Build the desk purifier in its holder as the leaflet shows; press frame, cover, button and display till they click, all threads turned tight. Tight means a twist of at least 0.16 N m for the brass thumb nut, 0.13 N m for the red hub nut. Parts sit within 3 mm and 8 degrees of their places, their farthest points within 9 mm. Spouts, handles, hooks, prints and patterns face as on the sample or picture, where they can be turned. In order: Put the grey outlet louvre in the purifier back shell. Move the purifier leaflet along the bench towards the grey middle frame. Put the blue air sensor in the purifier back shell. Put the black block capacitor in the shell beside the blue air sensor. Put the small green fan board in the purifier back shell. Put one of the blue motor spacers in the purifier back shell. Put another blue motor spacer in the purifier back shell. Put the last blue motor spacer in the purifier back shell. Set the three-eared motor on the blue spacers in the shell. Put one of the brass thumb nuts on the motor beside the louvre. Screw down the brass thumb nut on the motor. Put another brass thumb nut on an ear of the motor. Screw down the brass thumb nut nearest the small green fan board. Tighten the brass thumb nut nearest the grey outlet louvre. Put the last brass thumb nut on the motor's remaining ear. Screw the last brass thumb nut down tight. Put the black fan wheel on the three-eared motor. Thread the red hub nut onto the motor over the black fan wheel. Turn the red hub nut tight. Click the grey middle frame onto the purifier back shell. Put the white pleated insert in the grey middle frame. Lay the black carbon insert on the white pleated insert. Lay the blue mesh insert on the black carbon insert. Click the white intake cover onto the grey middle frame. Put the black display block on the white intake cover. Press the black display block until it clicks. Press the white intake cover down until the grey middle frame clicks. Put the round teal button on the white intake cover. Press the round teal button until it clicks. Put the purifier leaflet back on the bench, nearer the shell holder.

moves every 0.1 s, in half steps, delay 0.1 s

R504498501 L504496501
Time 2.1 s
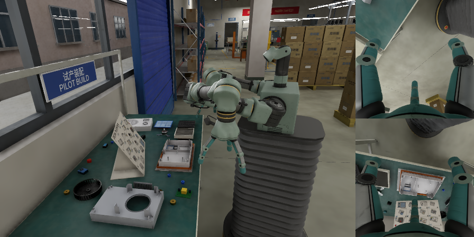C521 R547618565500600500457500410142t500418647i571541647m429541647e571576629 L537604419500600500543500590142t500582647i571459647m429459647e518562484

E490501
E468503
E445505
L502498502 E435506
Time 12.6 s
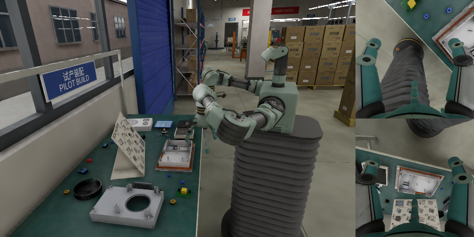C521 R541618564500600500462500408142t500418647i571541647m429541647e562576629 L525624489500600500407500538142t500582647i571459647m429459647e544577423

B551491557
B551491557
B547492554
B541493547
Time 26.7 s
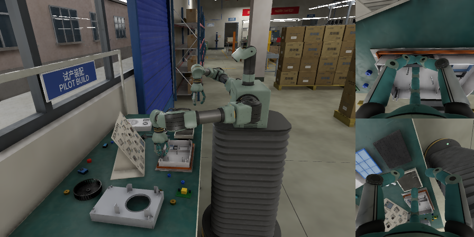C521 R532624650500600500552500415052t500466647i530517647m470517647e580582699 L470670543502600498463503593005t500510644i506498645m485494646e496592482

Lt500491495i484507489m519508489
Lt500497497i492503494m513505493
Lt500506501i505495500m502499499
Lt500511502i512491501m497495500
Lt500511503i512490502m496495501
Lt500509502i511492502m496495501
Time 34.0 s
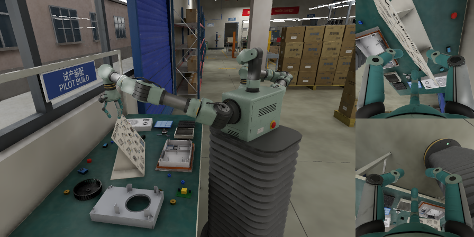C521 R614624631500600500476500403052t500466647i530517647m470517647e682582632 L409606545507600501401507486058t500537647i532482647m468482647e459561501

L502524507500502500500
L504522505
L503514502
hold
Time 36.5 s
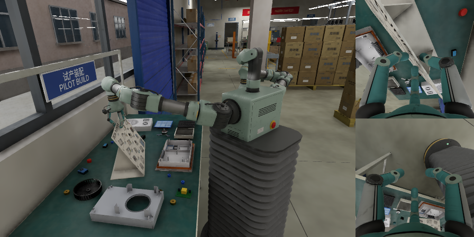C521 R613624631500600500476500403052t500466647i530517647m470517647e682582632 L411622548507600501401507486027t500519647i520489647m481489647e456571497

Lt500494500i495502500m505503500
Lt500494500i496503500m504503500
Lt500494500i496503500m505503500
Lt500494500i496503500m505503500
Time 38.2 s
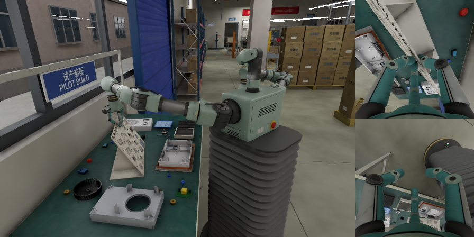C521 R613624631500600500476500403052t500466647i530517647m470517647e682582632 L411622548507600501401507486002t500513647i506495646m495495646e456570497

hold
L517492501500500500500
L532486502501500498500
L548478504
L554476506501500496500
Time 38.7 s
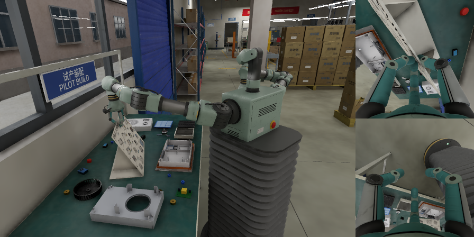C521 R613624631500600500476500403052t500466647i530517647m470517647e682582632 L412621548508600501401508486002t500512647i506496646m495495646e456570496

L556476505
L558478507501500496500
L559480505501500496500
L558480507502500494500t500485492
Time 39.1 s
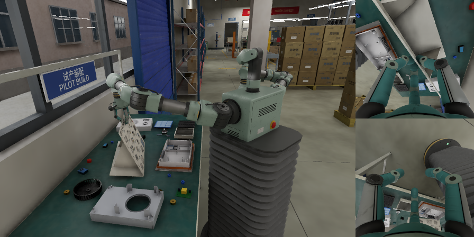C521 R614624631500600500476500403052t500466647i530517647m470517647e682582632 L421617549510599501401510486000t500511646i506496646m495496646e457568492

L548474504
L533466503
L520458500
L510456500
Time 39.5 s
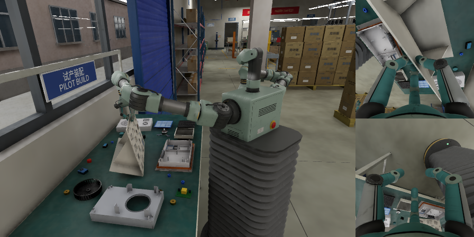C521 R613624631500600500476500403052t500466647i530517647m470517647e682582632 L429614550513599502402513486000t500510646i506496646m495496646e457567488

L506466499
hold
hold
hold
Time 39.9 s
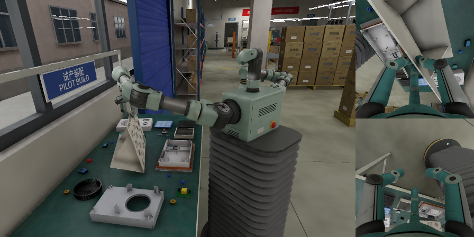C521 R614624631500600500476500403052t500466647i530517647m470517647e682582632 L430609550513599502402513486000t500510646i506496646m495496646e458564489

hold
L499486492500490500500
L494476485500476500500
L487458475500456500500
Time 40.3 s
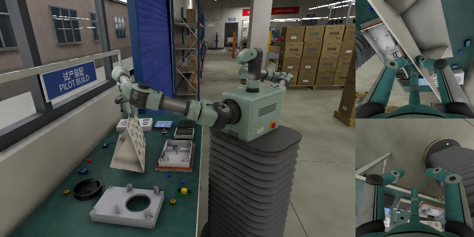C521 R613624631500600500476500403052t500466647i530517647m470517647e682582632 L430608550513599502402513486000t500510646i506496646m495496646e458564489

L480446467500440500500
L475436461500428500500
L474432458500422500500
L473432459500422500500
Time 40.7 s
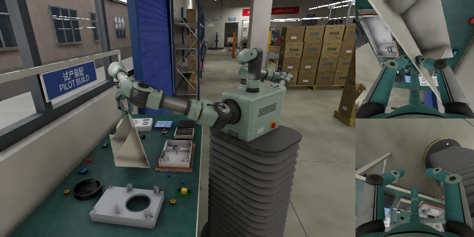C521 R613624631500600500476500403052t500466647i530517647m470517647e682582632 L427602547512599505408513463000t500510646i506496646m495496646e459562486

L476434462500424500500
L480444467500436500500
L485456473500450500500
L492472484500470500500
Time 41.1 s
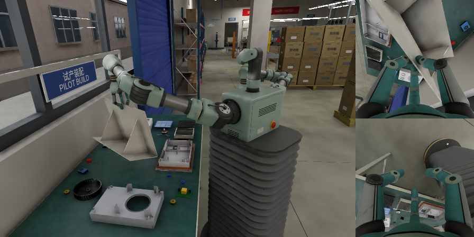C521 R613624631500600500476500403052t500466647i530517647m470517647e682582632 L422591540508599510436513425000t500510646i506496646m495496646e460558483

hold
hold
hold
B499501501
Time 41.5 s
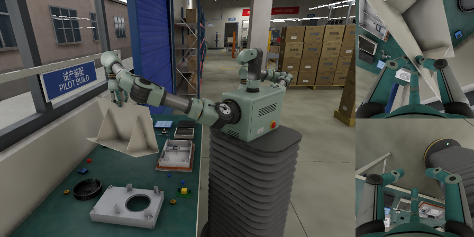C521 R613624631500600500476500403052t500466647i530517647m470517647e682582632 L421588538507599511446513417000t500510646i506496646m495496646e461556483

B493506510
B481515526
B468525544
B460530554
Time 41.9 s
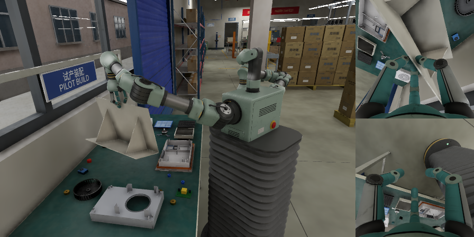C521 R610625630500600499479499402052t500466647i530517647m470517647e678582630 L420588532507599511449512415000t500510646i506496646m495496646e462556475

B459531554
B466526546
B478518530
B491509515
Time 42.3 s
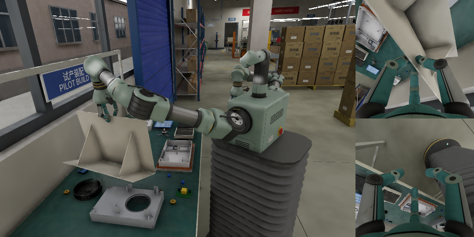C521 R594622606500600502494502400052t500466647i530517647m470517647e661582622 L420588480505599514462515409000t500510646i506496646m495496646e470557436

B496512515
B493526530
B487541547
B483549554
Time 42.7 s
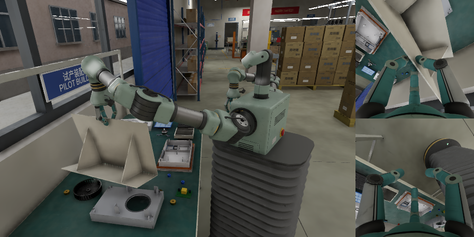C521 R586626606499600499499499400052t500466647i530517647m470517647e652582618 L421587471504599511467512406000t500510646i506496646m495495646e471556423

Lt500484491 B483548552
B486538542
B492521524
Lt500486492
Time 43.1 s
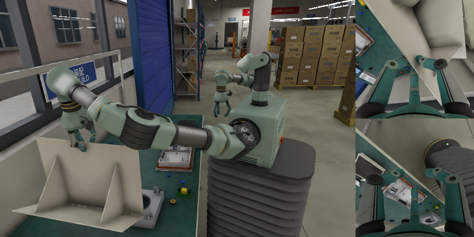C521 R561622577500600502514502401052t500466647i530517647m470517647e626581607 L416590418503599515481515403000t500510646i506496646m495496646e476557386

Li483511487
hold
hold
hold
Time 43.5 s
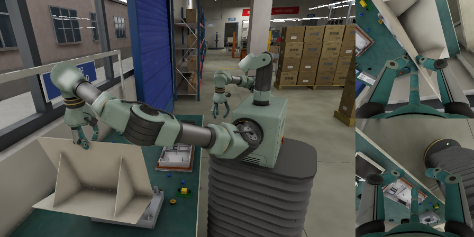C521 R562625582500600499514499401052t500466647i530517647m470517647e625582605 L419587423502599512481512403000t500511647i506496646m495496646e476556385

hold
hold
hold
hold
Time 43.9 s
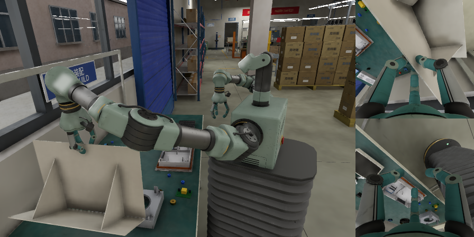C521 R560623578500600501515501401052t500466647i530517647m470517647e623582605 L418589417502599514482514403000t500510646i506496646m495496646e476557383

hold
hold
hold
L502498492
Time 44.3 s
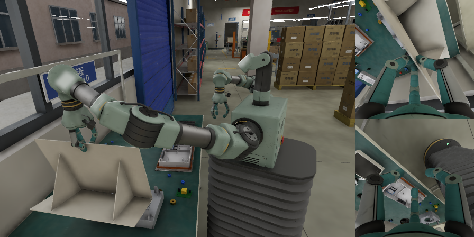C521 R561624579500600500515500401052t500466647i530517647m470517647e624582606 L418588420502599513482513403000t500510646i506497646m495496646e476556384

L498498476
L493502460
L487522445
L487544441
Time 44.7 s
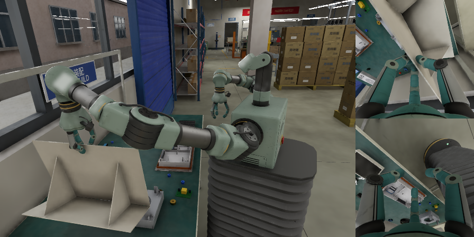C521 R561624579500600500515500401052t500466647i530517647m470517647e624582606 L417588416502599513482513403000t500510646i506497646m495497646e477557383

L488570444
L491584452
L492588463
L494584469
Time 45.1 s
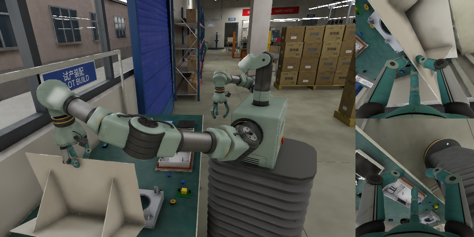C521 R561624579500600500515500401052t500466647i530517647m470517647e624582605 L415598407502599513482513403000t500510646i506497646m495497646e477563378

L498570480
L501556486
L502542487
L500532484
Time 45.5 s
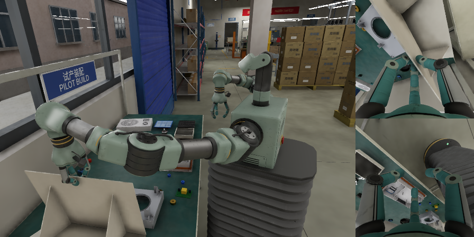C521 R561624579500600500515500401052t500466647i530517647m470517647e624582605 L414611403502599513482513403000t500510646i506497646m495497646e477570373

L498522473498500501500
L496516465
L495518459496498500500
L496520456495498499500
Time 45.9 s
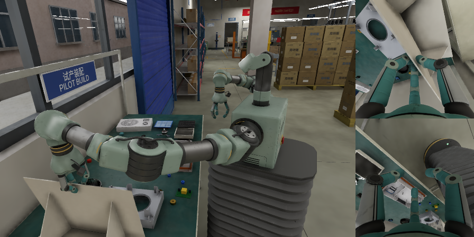C521 R561624579500600500515500401052t500466647i530517647m470517647e624582606 L413615400501599513482513403000t500510646i506497645m495497646e478573372

L496522456495500499500
L496524456495500499500
L497524458496500500500
L497526458494500501500
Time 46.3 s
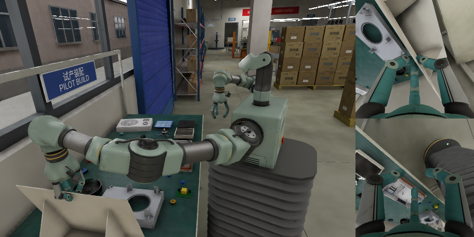C521 R561624579500600500515500401052t500466647i530517647m470517647e624582606 L412617393501599511482511402000t500512647i505497645m495497646e478573371

L498528460
L497526463495500499500t500483491
L499520475
L502514487
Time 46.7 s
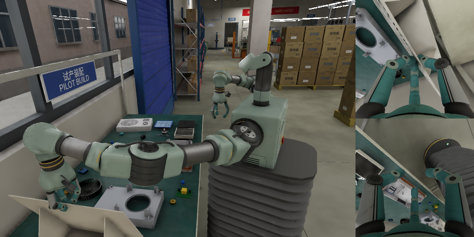C521 R561624579500600500515500401052t500466647i530517647m470517647e624582606 L410620386500600509482509402001t500513647i506497645m495497646e478575370

hold
Lm517511487
hold
hold
L503496501500500500500
